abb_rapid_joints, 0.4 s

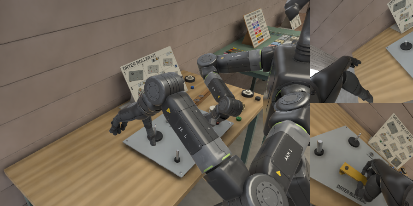R joints 76 4 -106 121 45 -113 136, 297 17 58, -1 -2 -100, 94 -34 0, 12, tips 18 28 107, 18 64 108, 6 45 62, -10 42 56, -22 41 51. L joints 59 73 -29 109 81 -86 14, 438 380 304, 0 0 -100, -97 25 0, 96, tips 15 12 123, 21 -106 124, 4 -106 125, -13 -107 122, -28 -104 102. Torso joints 359. Base. Camera 184 909 774, 30 -80 -52, -94 -34 -1
T_ROB_R: MoveAbsJ [76.1,4.2,-105.6,121.3,45.3,-112.6,136.1], vmax, fine, tool0;
T_ROB_R: g_MoveTo 11.6;
T_ROB_R: Set_thumb [17.8,28.0,106.8];
T_ROB_R: Set_index [18.3,64.5,108.0];
T_ROB_R: Set_middle [6.3,44.8,62.5];
T_ROB_R: Set_ring [-10.0,42.1,56.2];
T_ROB_R: Set_little [-21.8,41.4,51.1];
T_ROB_L: MoveAbsJ [59.1,73.2,-29.1,108.6,81.4,-86.1,14.3], vmax, fine, tool0;
T_ROB_L: g_MoveTo 96.0;
T_ROB_L: Set_thumb [15.1,12.0,123.1];
T_ROB_L: Set_index [21.1,-105.7,124.2];
T_ROB_L: Set_middle [4.0,-106.2,125.3];
T_ROB_L: Set_ring [-12.5,-106.9,121.5];
T_ROB_L: Set_little [-28.1,-104.4,102.2];
Set_torso [358.7];
Set_base [0.0,0.0,0.0];

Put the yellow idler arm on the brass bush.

T_ROB_R: MoveAbsJ [76.9,4.7,-106.6,121.5,45.3,-110.6,136.5], vmax, fine, tool0;
T_ROB_R: g_MoveTo 0.0;
T_ROB_R: Set_thumb [18.2,36.5,103.1];
T_ROB_R: Set_index [19.7,54.5,103.4];
T_ROB_R: Set_middle [6.3,44.6,62.5];
T_ROB_R: Set_ring [-10.5,41.6,56.8];
T_ROB_R: Set_little [-21.4,41.4,51.0];
T_ROB_L: MoveAbsJ [59.0,73.2,-29.1,108.6,81.4,-86.0,14.3], vmax, fine, tool0;
Set_base [0.0,-0.1,0.0];
